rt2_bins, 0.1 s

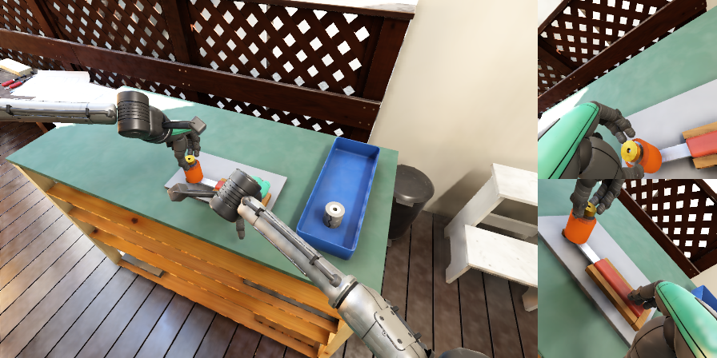R 494 165 47, 1 1 -100, 87 49 2, 96, tips 15 -12 123, 21 106 124, 4 106 125, -13 107 122, -28 104 102. L 518 356 97, 0 0 -100, -89 -45 0, 36, tips 15 -21 125, 24 -72 125, 6 -72 125, -10 -40 66, -21 -39 59. Base. Camera 235 -81 541, 56 38 -74, 56 -83 -1

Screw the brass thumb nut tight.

0 128 128 128 128 128 128 0 128 128 128 128 128 128 128 128 128 128 128 128 128 128 128 128 128 128 128 127 171 161 128 128 128 128 128 128 128 128 128 128 128 128 128 128 128 128 128 128
